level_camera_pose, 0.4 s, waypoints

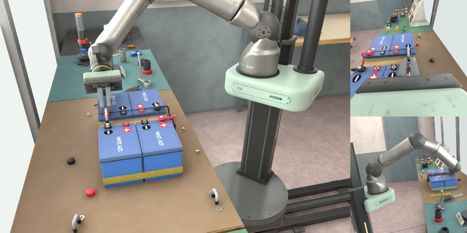R -204 412 783, 21 40 -89, -97 0 -23, 8. Camera 1312, 0 50 87, 100 1 0
R449603446521540411403500477008

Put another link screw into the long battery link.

R449603445521540411403500477005
